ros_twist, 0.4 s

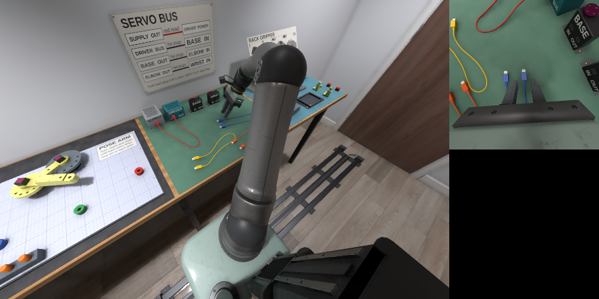R 498 -249 48, 12 45 -88, 96 -27 -1, 27. Camera -6 106 526, 51 -36 -78, -58 -82 0

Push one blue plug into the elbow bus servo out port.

twist: {linear: {x: 0.001, y: 0.004, z: -0.015}, angular: {x: 0.00, y: 0.00, z: 0.01}}
gripper: {position: 0.027}
